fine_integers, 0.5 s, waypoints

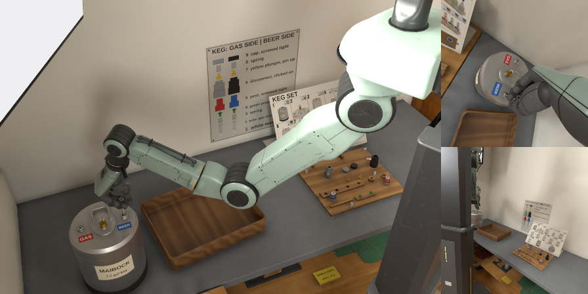R 657 252 1073, -13 -40 -91, 69 62 -38, 0, tips 20 51 148, 31 65 150, 8 62 150, -13 50 73. Base. Camera -234 819 2115, 51 -58 -64, -76 -64 -3
65687,25225,107304,11833,27901,-6738,0,1984,5081,14765,3092,6475,14985,790,6201,14991,-1339,4960,7278,0,0,0

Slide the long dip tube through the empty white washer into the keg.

65735,25236,104773,11823,27882,-6656,284,1883,4331,14865,3142,7074,14985,790,6851,14991,-1339,4910,7628,61,2,0
